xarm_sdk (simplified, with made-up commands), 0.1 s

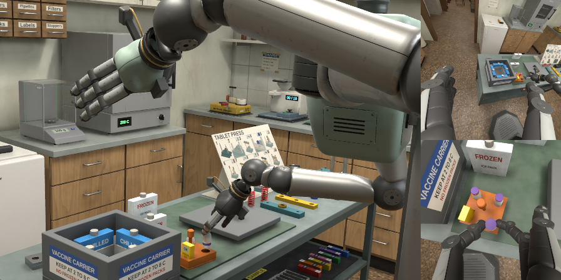R 490 -202 110, 57 1 -82, 5 -100 2, 15, tips 0 -18 145, 23 85 143, 0 15 146, -23 82 144. L 380 381 567, 73 -45 -52, -44 -89 14, 126, tips 0 76 145, 23 -74 147, 0 -74 147, -23 -74 147. Base. Camera -145 1106 678, 43 -88 -20, -89 -45 5
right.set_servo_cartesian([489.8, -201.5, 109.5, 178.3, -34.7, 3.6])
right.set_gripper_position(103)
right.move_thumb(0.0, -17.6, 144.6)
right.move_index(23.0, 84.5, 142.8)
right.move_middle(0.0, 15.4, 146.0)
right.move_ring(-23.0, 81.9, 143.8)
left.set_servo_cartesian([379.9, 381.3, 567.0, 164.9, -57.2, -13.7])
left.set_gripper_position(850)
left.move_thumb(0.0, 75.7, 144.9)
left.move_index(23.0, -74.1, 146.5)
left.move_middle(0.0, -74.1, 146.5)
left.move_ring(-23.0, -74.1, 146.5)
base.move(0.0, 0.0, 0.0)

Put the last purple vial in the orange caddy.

right.set_servo_cartesian([490.4, -202.0, 108.1, 178.3, -34.8, 3.6])
right.set_gripper_position(5)
right.move_thumb(0.0, -9.3, 142.0)
right.move_index(23.0, 88.8, 139.8)
right.move_middle(0.0, 2.8, 141.5)
right.move_ring(-23.0, 82.4, 143.4)
left.set_servo_cartesian([379.7, 381.1, 567.1, 164.9, -57.3, -13.7])
